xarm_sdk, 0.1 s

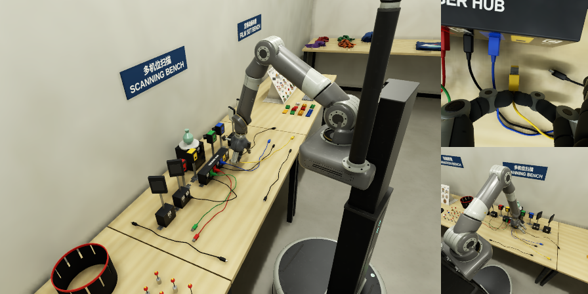R 587 33 38, 13 4 -99, 30 -95 0, 0, tips 0 -15 158, 30 116 164, 0 8 160, -30 117 164. Base. Camera -272 1027 956, 60 -60 -52, -74 -67 -8
arm.set_servo_cartesian([587.5, 33.4, 37.6, 179.8, -7.8, 17.6])
arm.set_gripper_position(0)
arm.move_thumb(0.0, -14.5, 157.8)
arm.move_index(30.3, 116.1, 164.2)
arm.move_middle(0.0, 8.1, 159.9)
arm.move_ring(-30.3, 116.6, 163.6)
base.move(0.0, 0.0, 0.0)

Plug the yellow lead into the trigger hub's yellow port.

arm.set_servo_cartesian([602.3, 34.9, 34.5, 179.6, -8.1, 15.8])
arm.move_thumb(0.0, -12.4, 156.5)
arm.move_index(30.3, 116.3, 163.6)
arm.move_middle(0.0, 4.1, 157.0)
arm.move_ring(-30.3, 116.5, 163.7)
base.move(0.1, 0.0, 0.0)
